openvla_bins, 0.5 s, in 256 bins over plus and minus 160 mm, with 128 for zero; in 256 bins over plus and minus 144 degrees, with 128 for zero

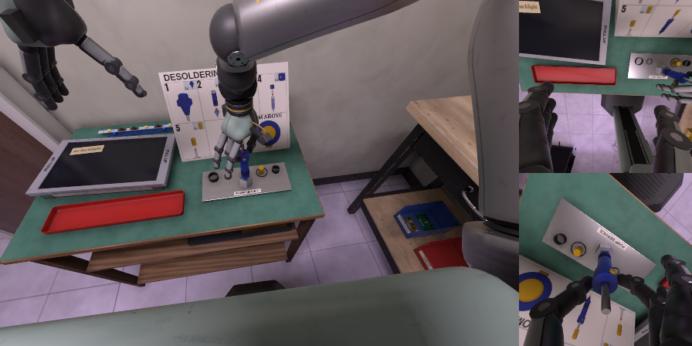R -46 -55 553, -1 59 81, -68 59 -44, 28, tips 0 -24 145, 23 78 145, 0 21 146, -23 78 145. L -305 -152 367, 0 59 81, 99 -9 7, 126, tips 0 76 145, 23 -74 147, 0 -74 147, -23 -74 147. Camera 580, 0 -59 -81

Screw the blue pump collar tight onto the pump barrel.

128 130 130 128 138 142 26 128 128 128 128 128 128 128 128 128 128 128 128 128 128 128 128 128 128 255 128 128 128 128 128 128 128 128 128 128 128 128
